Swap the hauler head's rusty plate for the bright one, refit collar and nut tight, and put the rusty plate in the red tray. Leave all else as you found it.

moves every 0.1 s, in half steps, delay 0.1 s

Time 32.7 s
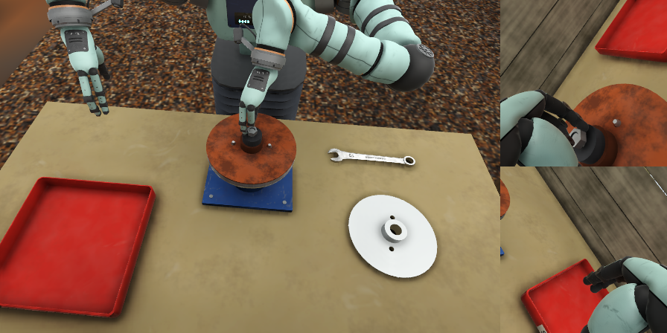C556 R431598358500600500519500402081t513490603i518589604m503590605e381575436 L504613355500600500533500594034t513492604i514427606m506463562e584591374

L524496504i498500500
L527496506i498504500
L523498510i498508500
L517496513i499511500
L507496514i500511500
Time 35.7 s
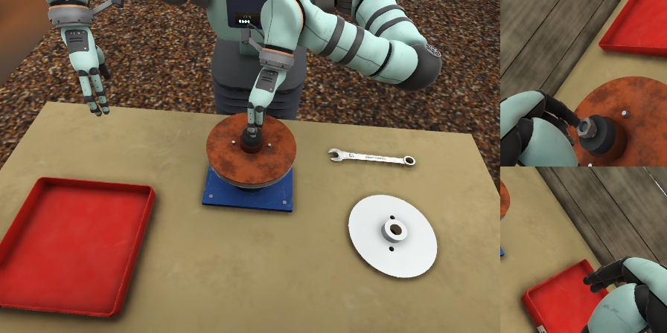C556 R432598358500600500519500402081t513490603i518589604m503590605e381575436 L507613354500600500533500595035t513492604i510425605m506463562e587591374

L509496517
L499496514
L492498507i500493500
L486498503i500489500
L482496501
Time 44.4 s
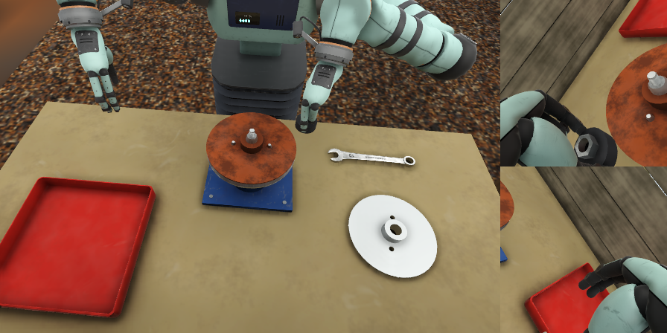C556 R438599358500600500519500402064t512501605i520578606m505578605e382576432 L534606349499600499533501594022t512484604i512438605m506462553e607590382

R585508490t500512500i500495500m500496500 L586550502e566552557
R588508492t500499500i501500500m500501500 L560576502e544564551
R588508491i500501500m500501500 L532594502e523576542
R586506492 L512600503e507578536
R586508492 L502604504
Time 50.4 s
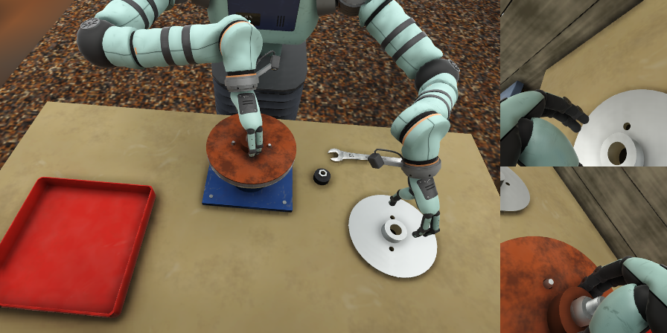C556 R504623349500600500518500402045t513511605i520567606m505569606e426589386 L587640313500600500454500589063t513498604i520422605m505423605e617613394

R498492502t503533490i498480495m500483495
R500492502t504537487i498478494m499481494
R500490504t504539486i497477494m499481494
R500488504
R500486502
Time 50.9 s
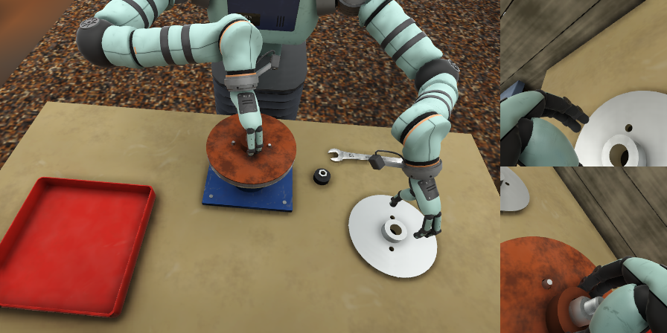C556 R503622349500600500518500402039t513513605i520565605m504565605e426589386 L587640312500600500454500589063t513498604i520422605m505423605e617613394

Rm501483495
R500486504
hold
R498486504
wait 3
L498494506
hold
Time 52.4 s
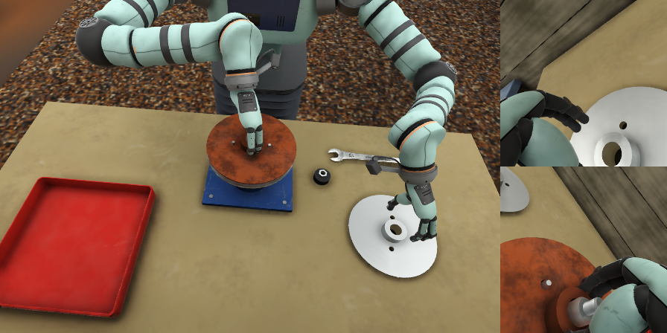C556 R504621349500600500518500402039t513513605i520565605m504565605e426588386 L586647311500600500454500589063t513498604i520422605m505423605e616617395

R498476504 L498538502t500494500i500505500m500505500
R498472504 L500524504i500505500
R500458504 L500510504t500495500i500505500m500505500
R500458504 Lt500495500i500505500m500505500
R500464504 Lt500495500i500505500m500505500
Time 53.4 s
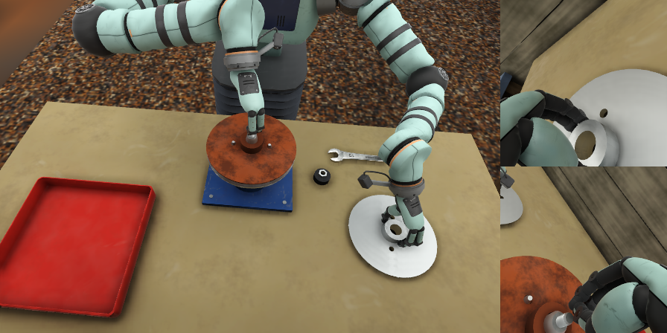C556 R504611349500600500518500402000t514543597i519547603m505544600e427582386 L587656311500600500453500588045t513490604i520431605m505432605e615619396

R498488504t498491507i500500502m501503505 Lt504461487i498520496m500519494
Ri498500502
R498498502t499496502i499499500m500502501 L498496502t504462486i498521495m499520494
Rt500489500i500508500m500508500 Lt505462486
Rt500484500i500515500m500514500
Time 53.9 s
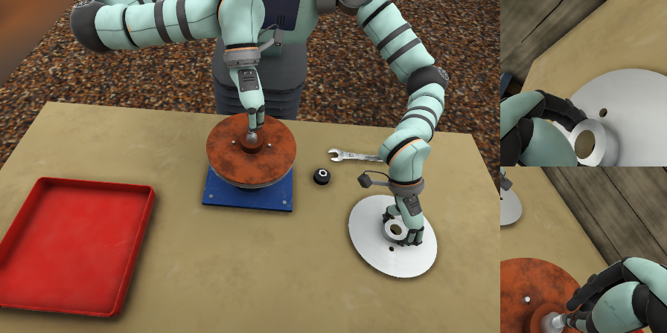C556 R504609349500600499518500402000t513534604i520546605m506547605e427580386 L586656312500600500454500589040t511486604i520433605m505434605e615619396

Rt500480500i500517500m500517500
Rt500479500i500520500m500518500
Rt500480500i500519500m500519500
Ri500515500
hold
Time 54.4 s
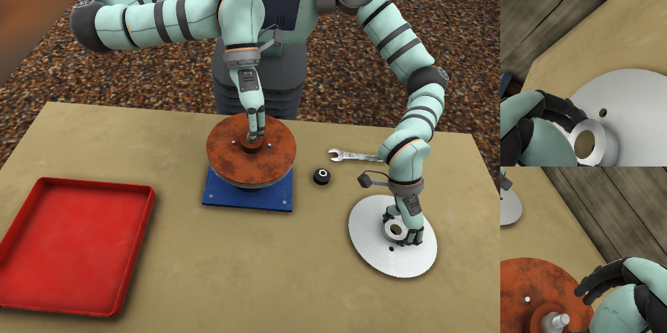C556 R504609349500600500518500402047t512510605i520570605m506570605e427580386 L586656312500600500454500589040t511486604i520433605m504434605e615619396

hold
hold
Rt500499500
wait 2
R498512502 Lt507462486
R498536502
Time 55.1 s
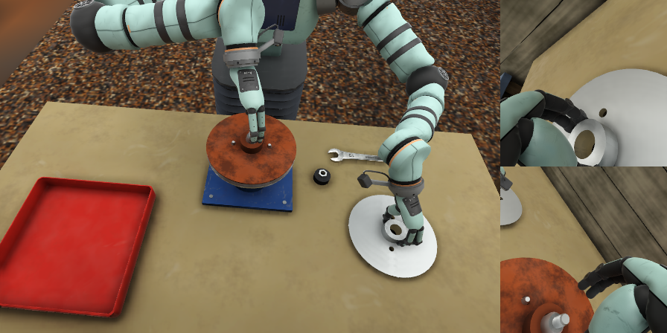C556 R504609349500600499518499402064t512501605i520578605m506578605e427581386 L586656312500600500454500589040t511486604i520433605m504434605e615619396

R498548502
R498548502
R498538502
R498526502
R498514502
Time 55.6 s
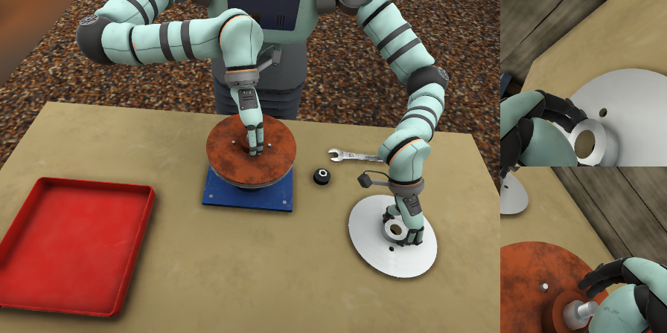C556 R504622349500600500518500402064t512501605i520578605m506578605e426589386 L587656312500600500454500589040t511486604i521433605m504434605e615619396

hold
hold
Rt500504500i500496500m500496500
Rt500505500i500495500m500495500
Ri500495500m500495500
Rt500504500i500495500m500495500
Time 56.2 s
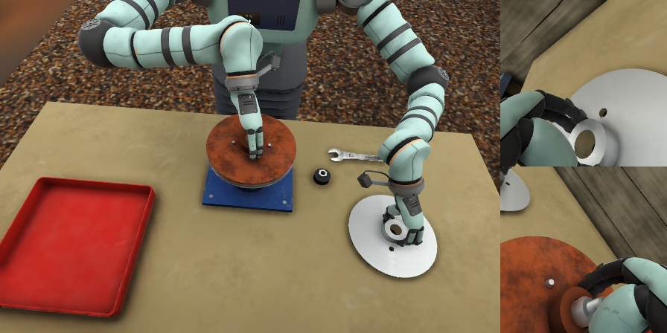C556 R504623349500600500518500402059t512503605i520575605m506575605e426590386 L587656312500600500454500589040t511486604i521433605m504434605e615619396

Rt500504500i500495500m500495500
Rt500504500i500495500m500495500
Rt500504500i500495500m500495500
Rt500504500i500495500m500495500
Rt500504500i500495500m499500500
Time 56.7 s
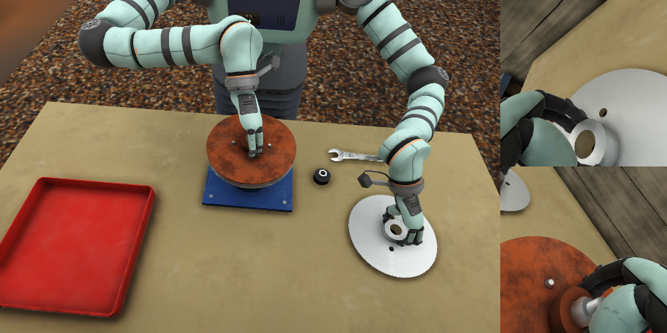C556 R504623349500600500518500402047t513509605i520568605m506568605e426590386 L587656312500600500454500589040t511486604i521433605m504434605e615619396

Rt500499500i500495500m500501500
Rt501510499m500495499
Rt502525495i499488498m500487497 Lt508462485i497522495
Rt503538488i498482495m499481494
Rt504538487i498481495m499481494
Rt504539486i497479494m499480493
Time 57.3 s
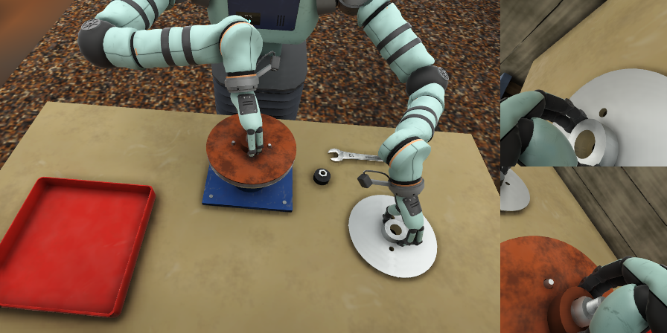C556 R504623349500600500518500402040t512513604i521565605m504565605e426590386 L586656312500600500454500589040t512486604i520433605m504434605e615619396

Rm500481494
Ri497478494
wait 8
R498494502
R498492502
R498490502
hold
R498488502 Li497522495m501519495
R498486504
R498484504
R500482502
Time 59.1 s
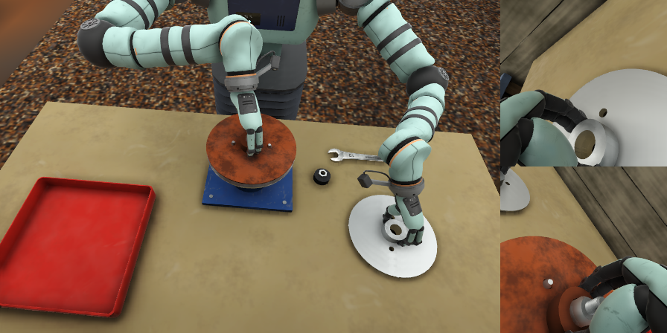C556 R504623349500600500518500402039t513513605i520565605m504565605e426589386 L587656312500600500454500589040t512487604i520433605m505434605e615619396

R500480502
R498480504
R498482504
R498482504
Rt503539486m501482494
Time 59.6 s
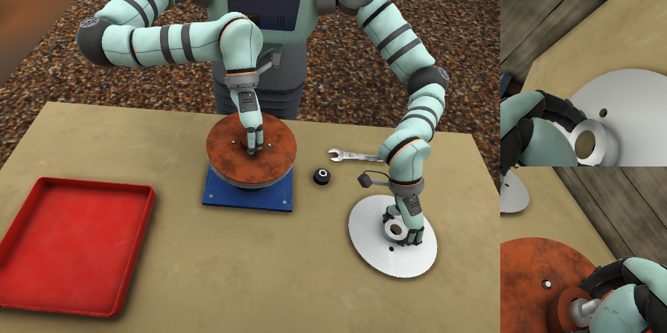C556 R504621349500600500518500402039t513513605i520564605m504564605e426588386 L587656311500600500454500589040t512487604i519433605m505434605e615619396

R498476502
hold
hold
hold
Rt505539486i498479495 L498494500
hold
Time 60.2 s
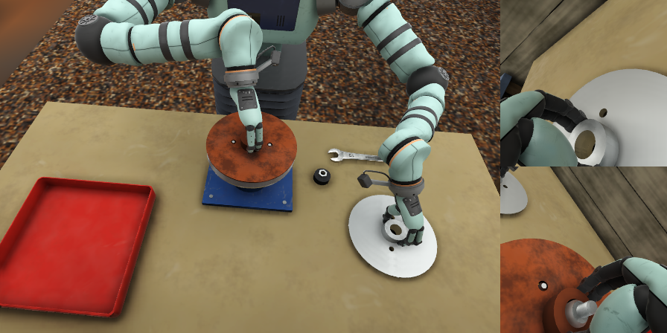C556 R503620348500600500518500402038t512513605i520564605m504563605e426587386 L587656312500600500454500589040t512487604i519433605m505434605e615619396

L500492500
L500490502
L500488502
L498486502
R500486506500500498500 L498484504
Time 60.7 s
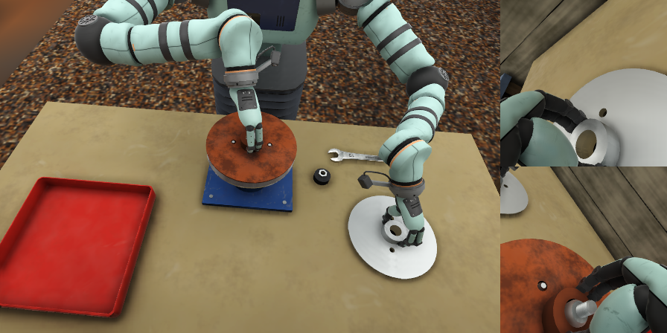C556 R503620348500600500518500402038t512512605i521564606m504563605e426587386 L587655311500600500454500589040t514487604i519433605m505435605e615619396

L498484504
hold
hold
R498486504 L498482504t502462486m500517494
R496486502
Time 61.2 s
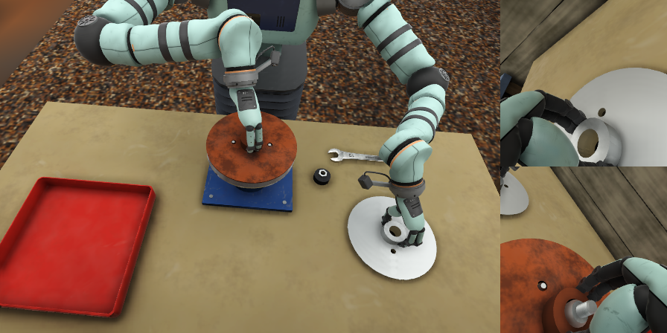C556 R503620348500600500517500402038t512513605i521564606m504563605e426587386 L586655311500600501454500589040t517486604i519433605m505435606e615619396

R498484502500500500500t506539485 L498482504
L498482506t500462486
R498482504t504539485m500483493 L498482504
R498480504 L498482504
R498478504
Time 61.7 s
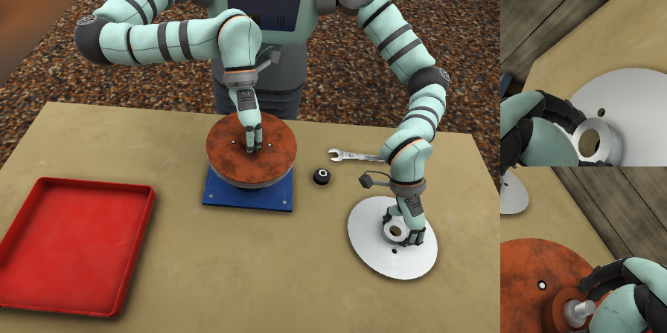C556 R503620348500600500518500402038t513512605i521564606m504562605e426587386 L587655311500600501453499588039t515486604i519433605m504435606e615619396

R498478504 L498482506
R500476504 L498482506t501463486
R500474504
R500476504
R500486504t504531486i498485495m500486495
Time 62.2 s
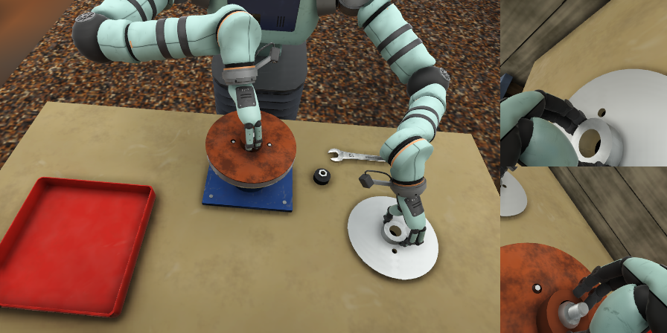C556 R503617348500600500517500402018t513524603i520555604m504556603e426585386 L586654311500600500453500588039t514485604i519433605m504435606e615619396

R500490500t505524489i498488496m500491499 L498478502
R500488500t506524489i498486495 Lt501464486
R500488500t507526487i498485495m500494500
R498488500t507528485i498484494m500494499
Rt508530484i497484494m500494498
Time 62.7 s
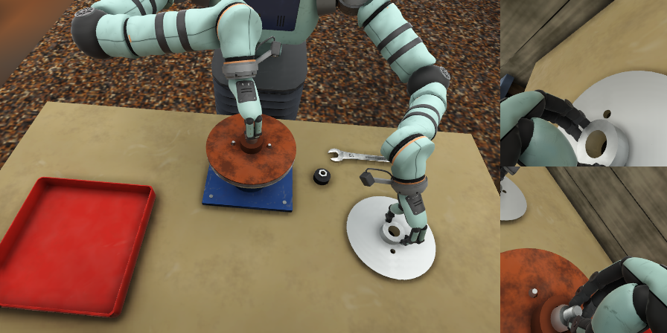C556 R503615348500600500518500402000t510531602i520547604m505540599e426584386 L586653311500600500453500588037t511485604i519433605m505437605e615618396

Rt508532483i496483493m499493497
Rt508530484
Rt508531483i493484493m498491495
R503494508i494484493m497489494
Rm497488494
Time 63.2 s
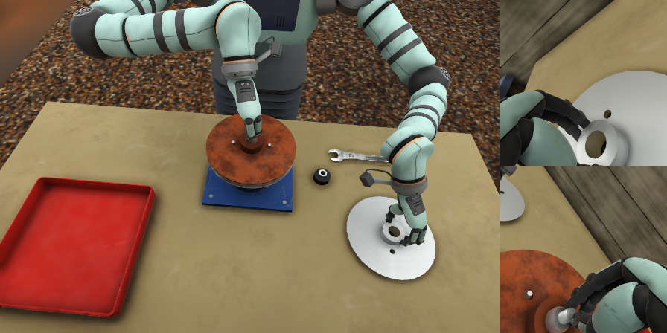C556 R503614347500600500517500402000t510538601i521543604m506543602e426583386 L586653311500600500453500588037t510485604i519433605m505437605e615618396

R499486508i495484492m499485492
R499486510500500500500t506525484i496483491 Lt506464487
Rm498484491
R499498510t505523485
Rt504519488i497486493m500488493
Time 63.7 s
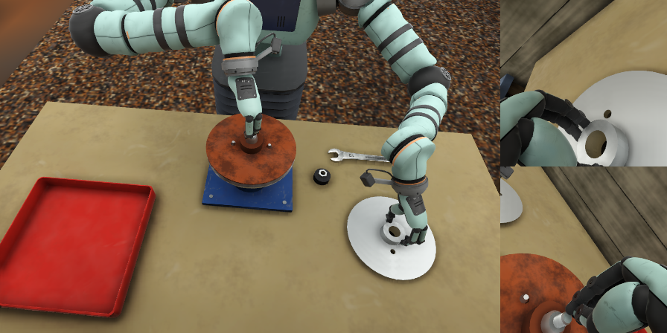C556 R503612347500600499517499402000t512543600i519541604m504542603e426582386 L587653311500600500453500588037t511485604i519433605m505437605e615618396

Rt504518490i497488494m499489494 L496484502
Rt504519489
R494514504t503516490i499490496m499491495 L496494502t502477494i499514498m501509497
R494514506t500499498i502505501m499505500 Lt500496500i500502500m500502500
Rt498473503i502525504m500522503 Lt500501500i500499500m500499500
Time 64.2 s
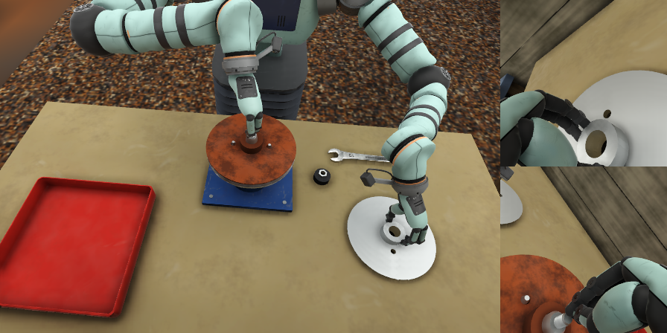C556 R503612347501600499517499401000t515543600i522540604m507542603e426582386 L587653311500600500453500588038t511485604i519432605m505437605e615618396

Rt497459503i499538503m498533503 Lt500501500i500499500m500499500
Rt497453504i498531501m500529503 L498494504t500501500i499498500m500498500
Rt497449503i498517498m498518500 Lt501502500i500498500m500498500
Rt498451500i499506498m499507499 Lt501509500i500493500m500492500
Rt499480498i499501499m499502499 Lt501512499i500487499m500488499
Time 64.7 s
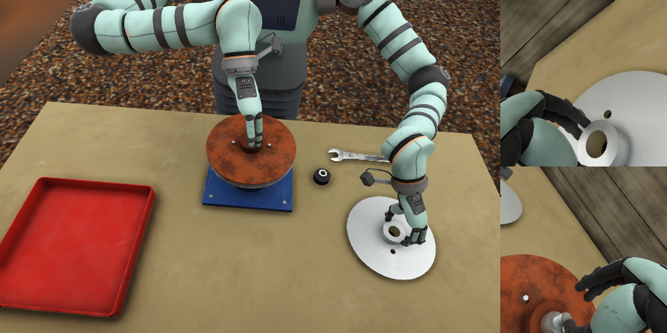C556 R503613348501600499517499401050t513512604i521575607m506574607e426583386 L587653311500600500453500588043t511488604i519430606m505434606e615618396

Rt500504501 Lt501509500i500489500
Rt501512503i499499499m501499499 Lt501504500i501496500m501496500
Rt501511502 Li501502500
Rt501506501 Li501505500
Lt500499500i500505500
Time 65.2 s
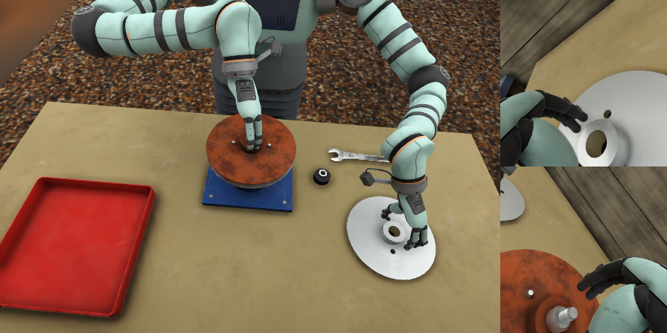C556 R503614348500600500517500402062t513501604i520576605m506575605e426583386 L587653311500600500453500588063t513498604i520420605m505424605e615618396

R498496502
R498492502t500499500i500502500m500502500 L498484502t500501500i499500500m500498500
R500484504 L498456502i500499500
R500480506500500494500 L496426504500502502500
R498480504501504482500 L487406509498506504500
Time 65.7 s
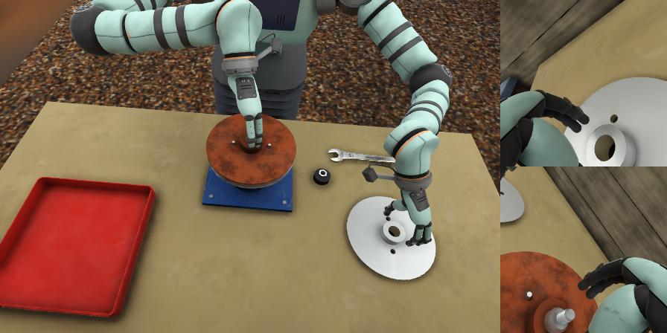C556 R503612348502600500517499402063t513502604i520577605m506577605e426582386 L586644311499600500454500589063t512498604i520423605m506423605e616615394

R494482502502508472500 L473400518498508506500
R492484503502510468500 L452406528499512510500
R492486503502510468500 L436418533497516512500
R490486503501508466500 L429428537497518514500
R488488505501508466500 L425434542497518514500
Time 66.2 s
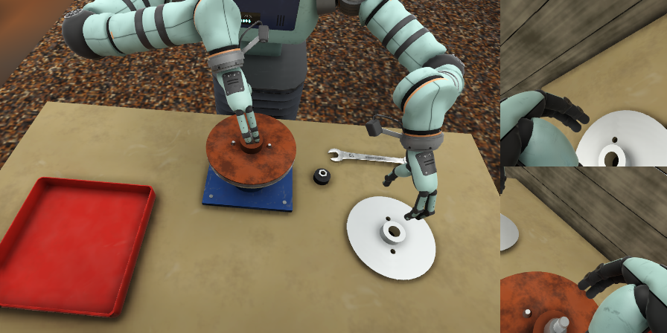C556 R502608348531595500509498400063t513502604i520578605m506577605e417588390 L573622318490599498465498594063t512498604i520423605m506422605e616607392

R486490505502510468500 L421436542499518514500
R484492505502510468500 L419440542499518514500
R484496507502508468500 L415448544497518516500
R484500507502508468500e472552528 L411460547497518516500
R482500507502510468500 L407470549499518514500
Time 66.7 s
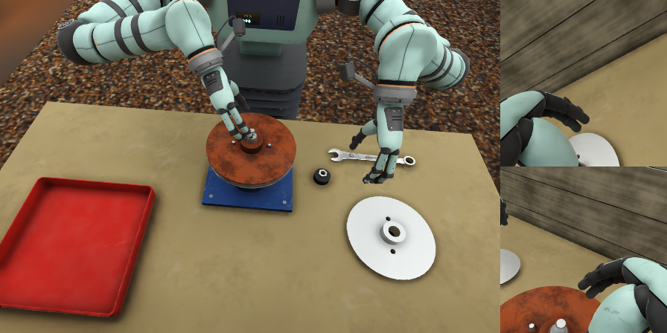C556 R500607349555583498500498400063t513502604i520578605m506577605e410596395 L553608328478597498480498598063t512498604i520423605m506422605e613602388

R482500505502510468500 L405480549499518514500
R484500505501508466500 L405490549497518514500e456516479
R488500507500508472500 L405496549497518516500e452524479
R494498504499504486500 L405498549499516516500e450522480
L411498547499516514500e449524482
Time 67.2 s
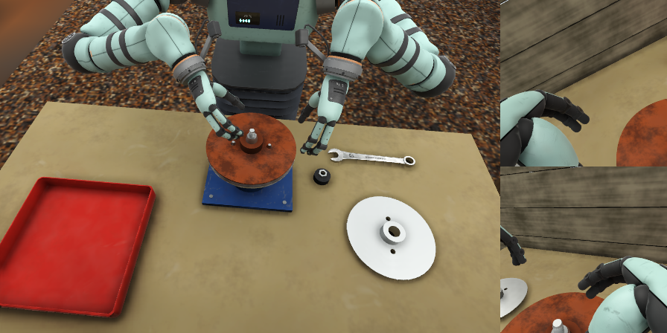C556 R496607350576565494492500400063t513502604i520578605m506577605e403608404 L526605341465594500497498600063t512498604i520423605m506422605e604603382

L423498542497518514500
L444498530497516512500
R500498504 L473496516499508508500
L494496506
hold
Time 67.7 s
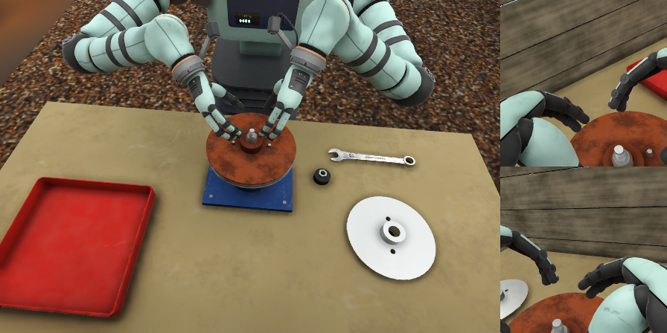C556 R496607350576564494492500400063t513502604i520578605m506577605e403609405 L511605349457590503509500600063t512498604i520423605m506422605e594607379

hold
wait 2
R504496502 L502498500
L504500500
hold
R502498502
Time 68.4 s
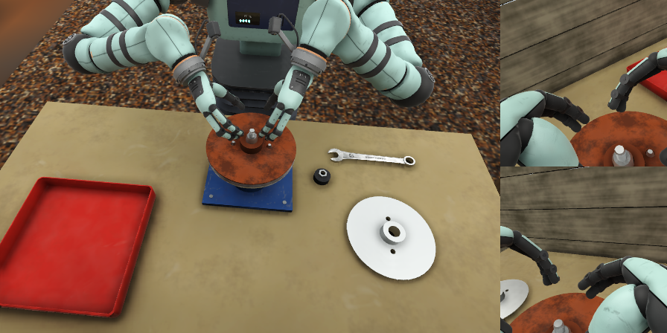C556 R497607350576564494492500400063t513502604i520578605m506577605e403609404 L511606348456590503509500600063t512498604i520423605m506422605e594608380

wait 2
Lt500501500i499498500m500503499
Lt500504500i497495500m499518494
Lt500508500i495491500m499533481
Lt500510499i494490499m499536468
Lt500508498m500524466
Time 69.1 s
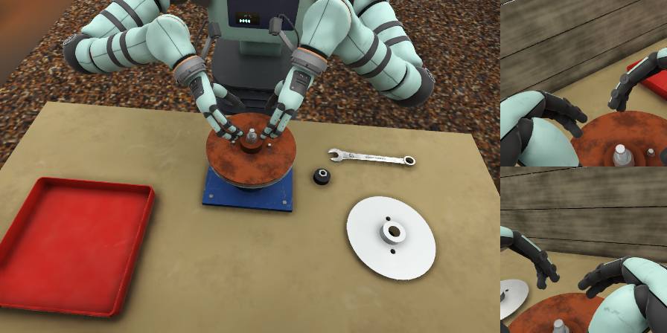C556 R497607350576564494492500400063t513502604i520578605m506577605e403609404 L511606348456590503509500600060t512504605i517416605m505447595e594608380

Lt500505499i498497499m500511476
Li498499499m501503490
Li499499499m501501495
Lm500500496
Lm500500497
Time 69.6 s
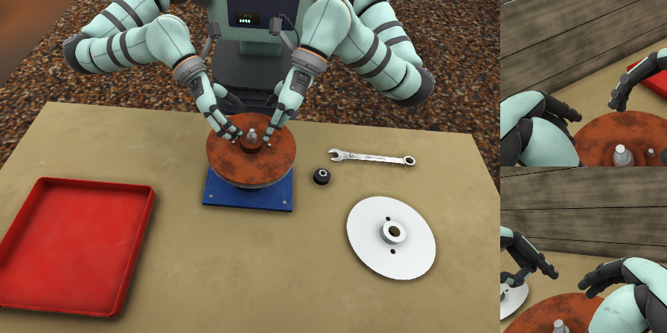C556 R497607350576564494492500400063t513502604i520578605m506577605e403609404 L511606348456590503509500600059t512511603i513414605m505464565e594608380

Rt500499500i499501500m499498500
Rt500496500i497505500m498486495
Rt500492500i495509500m499465479
Rt500490500i494510499m500464465
Rt500491499i497506499m499474465
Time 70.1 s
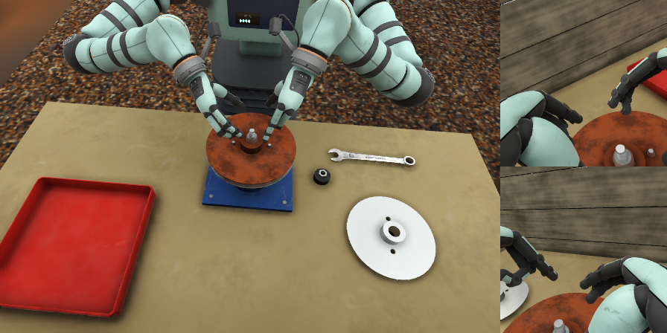C556 R497607350576564494492500400060t513496604i517584605m507554594e403609404 L511606348456590503509500600059t512511603i513415605m505464563e594608380

Rt500495499i496504498m500489476
Rm500497489
Rm501499495
Rm500500498
hold
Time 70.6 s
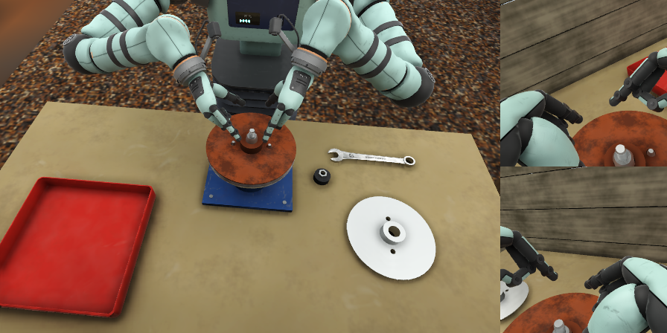C556 R497607350576564494492500400059t513490603i513586605m505536563e403609404 L511606348456590503509500600059t512511603i513415605m505464563e594608380

hold
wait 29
R508514499t500510502i499495501 L492514503t500491501i500505500
R514532497 L482534501i500505500
R516542497500502500500t500509501i500495500 L480544499t500492501i500503500
R514546497i500499499 L482546499t500494500i500499499
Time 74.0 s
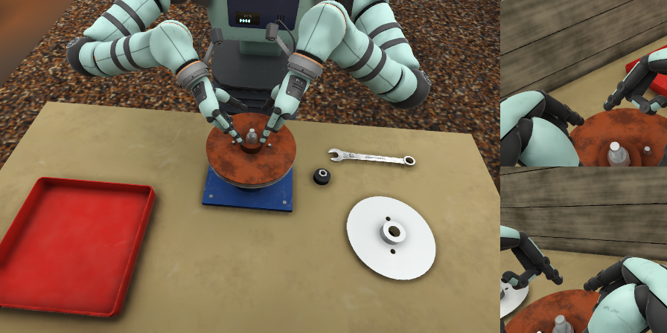C556 R499612349576564494492500400048t513497605i513580606m505536563e405614405 L509611348456590503509500600048t512503604i513422607m505464563e592613381

R510540499t500503500i500502499 L488542501i500497498e487542513
R506532502 L492536505i500496498
R502524502t500501500i500503498 L498526504500500500500t500490501i500503500m500500499
R500516502i500503499 L500518502t500500501i500494498m500499500
R502508504t500502500i500505499 L500508502t500501500i500496498m500499500
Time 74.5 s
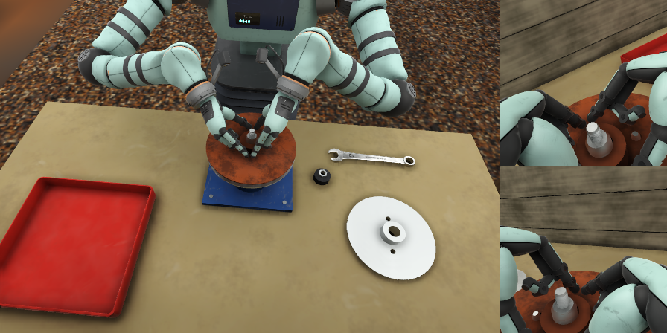C556 R500622349576564493491500400043t513501605i513577607m505536563e407620407 L506621348456590504509500600039t512496605i513425607m505464562e591621383

Rt500515500i500492501m500500498 Li500494498m500500501
Rt500499500i500503499m501500500 Li500496498
R500496502t500500499m501500500 Lt500498500i500497498m500501500
Rt500500499i500506498m500500501 Lt500496500i500496498
Rt500502500i500501499 Lt500495500i500492498
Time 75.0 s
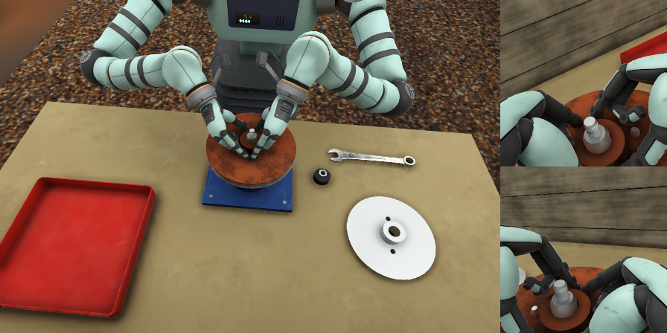C556 R501623349576564493491500400040t513504605i513579606m506536562e407621407 L506622348456590504509500600042t512498605i513423607m505464563e591621384

Rt500504500i500499499
Rt500505500i500497499 Lt500496500
Rt500503500i500497500 Lt500496500
Rt500503500i500495500
Rt500503500i500494500 Lt500497500
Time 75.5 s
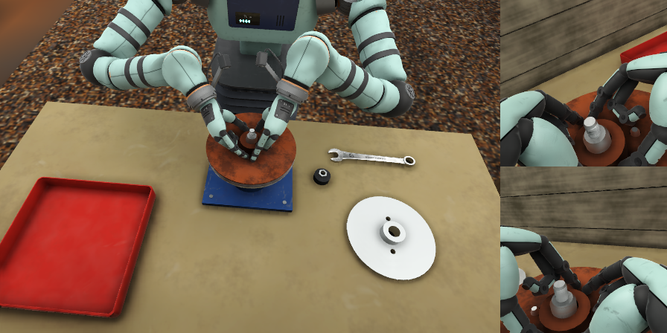C556 R501623349576564493491500400034t513510604i513577605m505536562e407620407 L506622348456590504509500600039t513492605i513417606m505464563e591621384

Ri500496500
Rt500503500i500495500 Lt500498500
Rt500498500i500495500
L500498502t500498500
Ri500495500 Lt500498500
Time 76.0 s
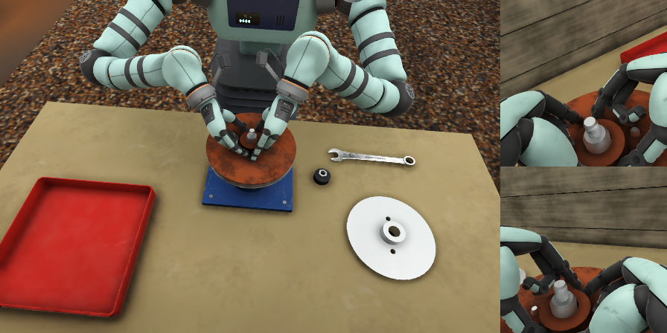C556 R501623349576564493491500400029t513511605i513568605m505536562e407620407 L506622348456590504509500600036t512489605i513417606m505464563e591621384

Ri500495500 Lt500502500i500499500
Ri500495500 Lt501491499i500510502m500500499
Rt500506499i500494499 Lt502478496i501525502m500500497
Rt501519497i501483496m500500498 Lt503464489i502539498
Rt503531492i504471491m500500497 Lt503465488i502534495m500500497
Rt504536488i506464485 Lt504465487i502528493m500500497
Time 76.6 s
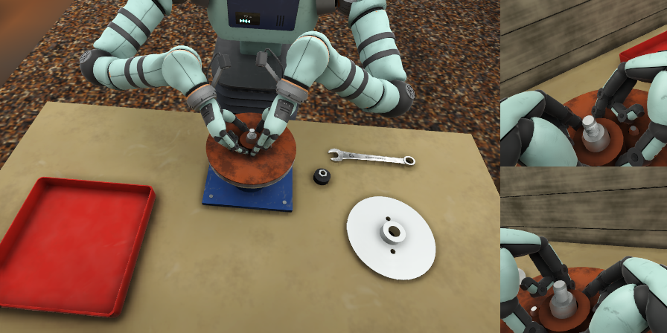C556 R501623349576565493491500400024t512514604i512564605m505537562e407620407 L506623349456590504509500600023t512484604i513434608m505464560e591621384

Ri505464485m500500497 Lt505465487i503529492
Rt504537486i505462483m500500497 Lm500500497
Li504528493
Ri506463484m500500497 Lt505465486m500500497
hold
R504498502
Rm500500498 L498496498m500499498
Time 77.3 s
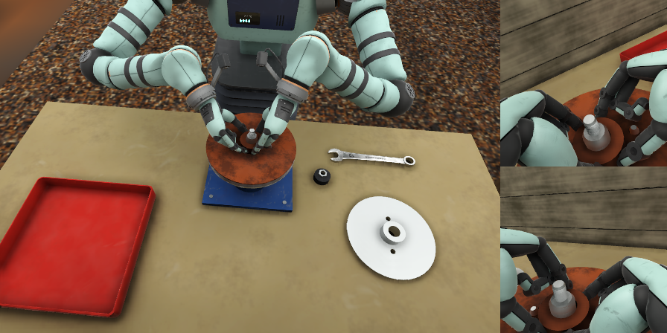C556 R500623349576565493491500400022t512515604i512563605m505537555e407620407 L506623349457590504509500600022t512484604i513434607m505464554e591621384

hold
R506498502
Rm500501498 L496496498
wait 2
R506496502 L498494498
R506494500
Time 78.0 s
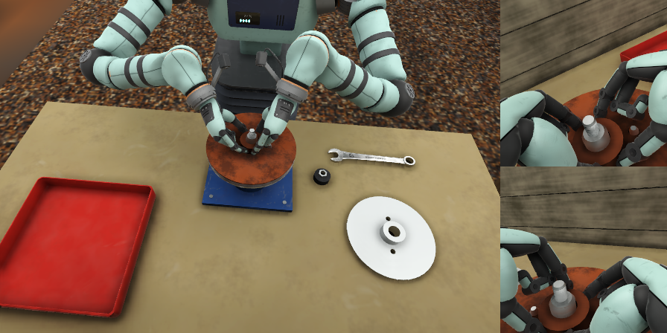C556 R500623349576565493491500400022t512515604i512563605m505538553e407620407 L506622349457590504508500600023t511484604i513434607m505463553e591621384

R506492502 L498492498
R506492502500500498500 L498490498
R506490502 L498488500
R504488502 L498486500
R504486502 L498486500
